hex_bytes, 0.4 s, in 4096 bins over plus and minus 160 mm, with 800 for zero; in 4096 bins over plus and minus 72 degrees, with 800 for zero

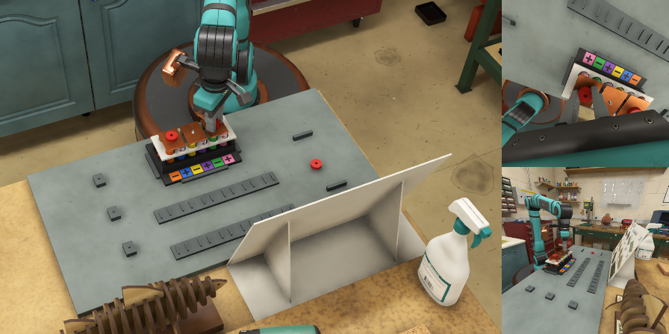R -21 1304 1216, 0 100 0, -47 0 -88, 23. Base. Camera 1411, 4 77 64, 100 -5 0

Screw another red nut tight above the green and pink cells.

8087F98007FF8006D9FFF800800800
